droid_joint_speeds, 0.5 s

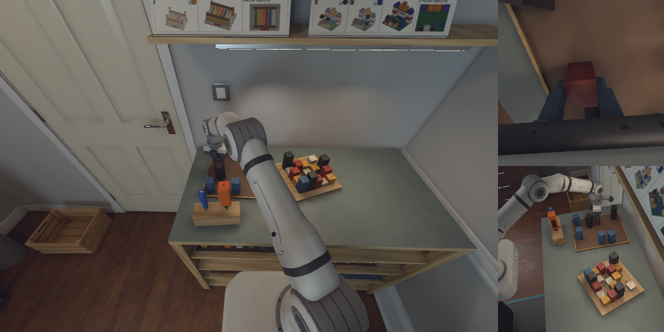R joints -27 62 61 0 58 39, 688 315 61, 0 0 -100, -21 -98 0, 36. Torso joints 583. Base. Camera 4 151 755, 69 1 -72, 1 -100 0

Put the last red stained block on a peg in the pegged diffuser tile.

[0.00, -0.18, -0.03, 0.00, 0.20, 0.00, 0.75, 0.000, 0.000, 0.000, 0.000]
